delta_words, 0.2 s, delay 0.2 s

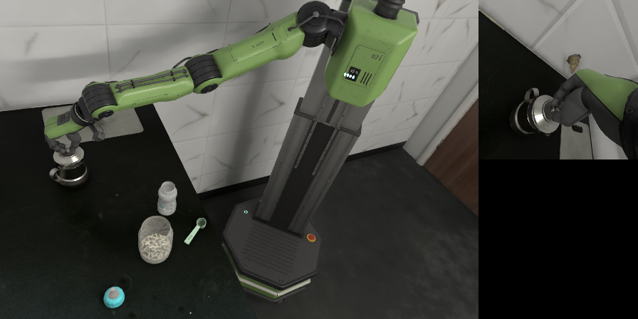R -350 725 700, -6 97 25, -98 0 -20, 9, tips 16 34 124, 23 58 125, 7 59 126, -10 43 56. Camera 854, 13 69 71, 98 -19 0

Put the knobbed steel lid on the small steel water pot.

R down 10 near 1 ccw 1 close 9t500511497i499496498m500493497r500500500
